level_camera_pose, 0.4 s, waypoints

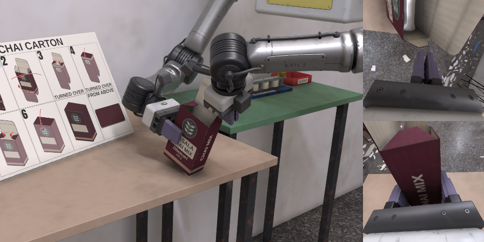R 22 385 1075, 70 34 -63, -67 -1 -74, 53. L 113 308 986, 11 81 57, 71 -47 53, 5. Base. Camera 1277, 1 31 95, 100 -4 0
R506596519570534437433499426053 L528577497511581557571453553005 B500500500

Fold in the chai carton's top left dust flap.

R505596519570534437433499426051 L524579501511581557571453552008
